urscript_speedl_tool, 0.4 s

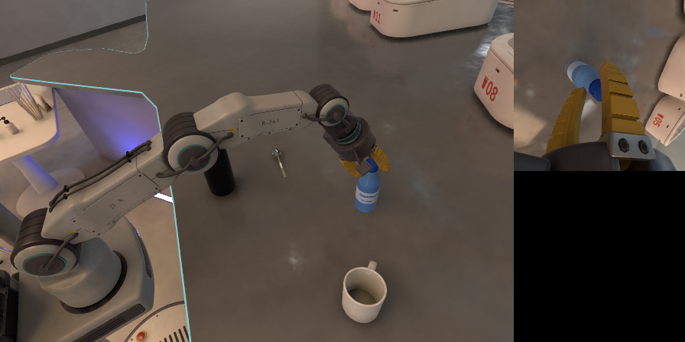R 207 533 531, 49 86 15, 82 -51 26, 48. Camera 686, -10 69 72, 99 14 0

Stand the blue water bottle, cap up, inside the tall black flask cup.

speedl(in_tool([0.000, 0.002, 0.000, 0.00, 0.00, 0.00]), a=5)
rq_move(253)
